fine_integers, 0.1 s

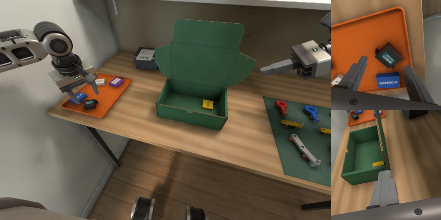R 528 -241 163, 10 84 -53, 99 -12 0, 0. L 428 360 62, 11 14 -98, -81 58 0, 62. Base. Head 9 49. Camera 117 12 391, 65 11 -75, 16 -99 0
52801,-24082,16257,-17185,-15256,-9540,0,42846,36010,6184,-13629,26514,1136,6200,0,0,0,1598,8484

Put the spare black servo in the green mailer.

52800,-24073,16251,-17184,-15290,-9541,0,42748,36465,6192,-9052,28309,732,6200,2,9,3,1570,8465
